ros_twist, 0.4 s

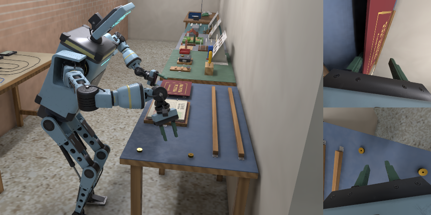R 614 -466 89, 32 -14 -94, -84 -50 -21, 44. L 467 416 51, 92 -31 -25, 26 0 97, 70. Base. Camera 732 -1765 778, -12 92 -39, 99 14 4

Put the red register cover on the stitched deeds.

right_twist: {linear: {x: 0.000, y: 0.000, z: 0.000}, angular: {x: 0.00, y: 0.00, z: 0.00}}
right_gripper: {position: 0.044}
left_twist: {linear: {x: 0.011, y: -0.004, z: 0.000}, angular: {x: 0.00, y: -0.02, z: 0.00}}
left_gripper: {position: 0.070}
cmd_vel: {linear: {x: 0.000, y: 0.000}, angular: {z: 0.000}}
